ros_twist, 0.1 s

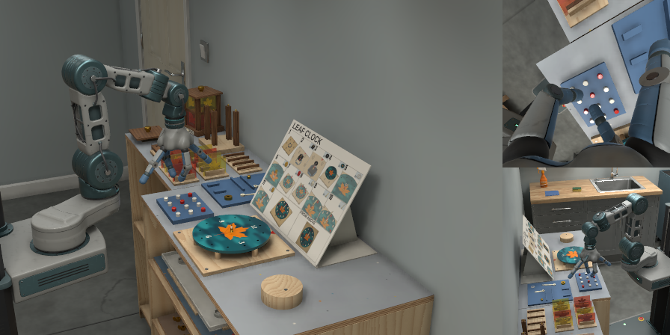R 474 69 90, 0 0 -100, 9 -100 0, 22, tips 0 -20 157, 124 0 138, 0 20 157, -124 0 138. Base. Camera -462 -1567 871, 56 74 -38, 80 -60 0

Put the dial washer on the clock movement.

twist: {linear: {x: 0.000, y: 0.000, z: 0.000}, angular: {x: 0.00, y: 0.00, z: 0.00}}
gripper: {position: 0.022}
thumb: {thumb_x: 0.000, thumb_y: 0.000, thumb_z: 0.000}
index: {index_x: 0.000, index_y: 0.000, index_z: 0.000}
middle: {middle_x: 0.000, middle_y: 0.000, middle_z: 0.000}
ring: {ring_x: 0.000, ring_y: 0.000, ring_z: 0.000}
cmd_vel: {linear: {x: 0.119, y: -0.003}, angular: {z: -0.49}}
